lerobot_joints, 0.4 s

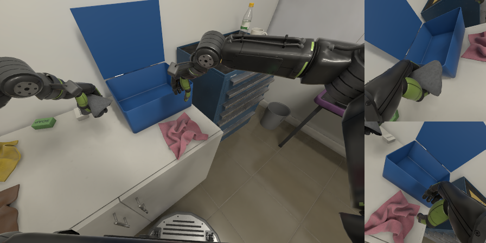R joints 106 21 -99 91 84 -55 36, 531 30 239, 0 -1 -100, 77 64 0, 39, tips 15 20 124, 21 75 125, 4 74 125, -13 75 121, -27 77 110. L joints 108 82 -99 120 75 -63 35, 451 340 224, 3 0 -100, -99 12 -3, 11, tips 14 -36 123, 21 -63 125, 4 -62 125, -13 -60 122, -28 -61 109. Torso joints 388. Base. Head 3 49. Camera 101 6 574, 66 3 -75, 5 -100 0
{"right_j1.pos": 106.4, "right_j2.pos": 20.8, "right_j3.pos": -99.4, "right_j4.pos": 91.0, "right_j5.pos": 84.1, "right_j6.pos": -55.1, "right_j7.pos": 36.1, "right_grip.pos": 41, "right_thumb_x.pos": 14.8, "right_thumb_y.pos": 19.9, "right_thumb_z.pos": 124.0, "right_index_x.pos": 21.3, "right_index_y.pos": 74.6, "right_index_z.pos": 125.2, "right_middle_x.pos": 3.8, "right_middle_y.pos": 73.8, "right_middle_z.pos": 125.2, "right_ring_x.pos": -12.6, "right_ring_y.pos": 75.1, "right_ring_z.pos": 121.5, "right_little_x.pos": -26.9, "right_little_y.pos": 76.9, "right_little_z.pos": 109.6, "left_j1.pos": 107.9, "left_j2.pos": 82.3, "left_j3.pos": -99.0, "left_j4.pos": 120.3, "left_j5.pos": 75.0, "left_j6.pos": -63.3, "left_j7.pos": 35.1, "left_grip.pos": 12, "left_thumb_x.pos": 14.2, "left_thumb_y.pos": -36.3, "left_thumb_z.pos": 122.9, "left_index_x.pos": 20.9, "left_index_y.pos": -62.7, "left_index_z.pos": 124.5, "left_middle_x.pos": 4.0, "left_middle_y.pos": -62.1, "left_middle_z.pos": 124.5, "left_ring_x.pos": -13.2, "left_ring_y.pos": -60.5, "left_ring_z.pos": 121.9, "left_little_x.pos": -27.7, "left_little_y.pos": -60.8, "left_little_z.pos": 108.8, "t1.pos": 387.6, "forward.pos": 0.0, "left.pos": 0.0, "turn_left.pos": 0.0, "pan.pos": 2.8, "tilt.pos": 48.7}

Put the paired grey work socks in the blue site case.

{"right_j1.pos": 106.3, "right_j2.pos": 20.8, "right_j3.pos": -99.5, "right_j4.pos": 91.1, "right_j5.pos": 83.9, "right_j6.pos": -55.0, "right_j7.pos": 36.2, "right_grip.pos": 41, "right_thumb_x.pos": 15.0, "right_thumb_y.pos": 20.1, "right_thumb_z.pos": 124.0, "right_index_x.pos": 21.3, "right_index_y.pos": 74.7, "right_index_z.pos": 125.2, "right_middle_x.pos": 3.8, "right_middle_y.pos": 73.9, "right_middle_z.pos": 125.2, "right_ring_x.pos": -12.5, "right_ring_y.pos": 74.8, "right_ring_z.pos": 121.5, "right_little_x.pos": -27.0, "right_little_y.pos": 76.3, "right_little_z.pos": 109.6, "left_j1.pos": 107.3, "left_j2.pos": 66.5, "left_j3.pos": -100.3, "left_j4.pos": 107.4, "left_j5.pos": 66.9, "left_j6.pos": -67.4, "left_j7.pos": 53.2, "left_grip.pos": 0, "left_thumb_x.pos": 17.1, "left_thumb_y.pos": -50.3, "left_thumb_z.pos": 117.7, "left_index_x.pos": 20.4, "left_index_y.pos": -53.5, "left_index_z.pos": 121.7, "left_middle_x.pos": 4.3, "left_middle_y.pos": -59.2, "left_middle_z.pos": 123.5, "left_ring_x.pos": -13.0, "left_ring_y.pos": -58.3, "left_ring_z.pos": 121.2, "left_little_x.pos": -27.5, "left_little_y.pos": -61.5, "left_little_z.pos": 108.9, "t1.pos": 388.9, "forward.pos": 0.0, "left.pos": 0.0, "turn_left.pos": 0.0, "pan.pos": 2.7, "tilt.pos": 48.7}
